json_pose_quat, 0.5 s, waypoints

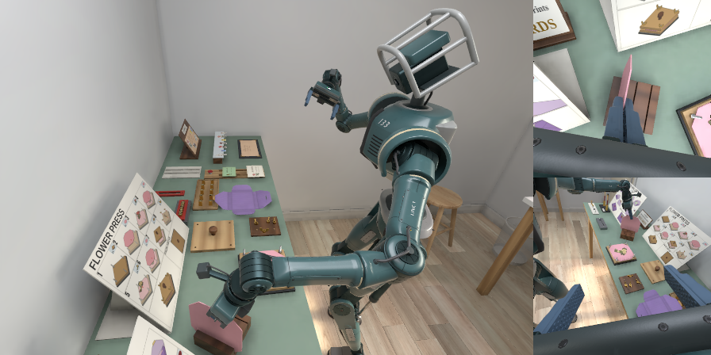R 337 -141 432, 11 87 -47, 92 9 39, 110. L 481 626 148, 46 -7 -89, -18 -98 -1, 1. Base. Camera 300 993 754, 18 -84 -51, -97 -24 5
{"right": {"position": [0.337, -0.141, 0.432], "rotation": [0.244, -0.499, -0.698, -0.452], "gripper": 0.110}, "left": {"position": [0.481, 0.626, 0.148], "rotation": [0.016, 0.967, -0.089, 0.239], "gripper": 0.001}, "base": [0.000, 0.000, 0.000]}

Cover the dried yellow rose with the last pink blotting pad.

{"left": {"position": [0.472, 0.604, 0.209], "rotation": [0.055, 0.963, -0.042, 0.262], "gripper": 0.000}}
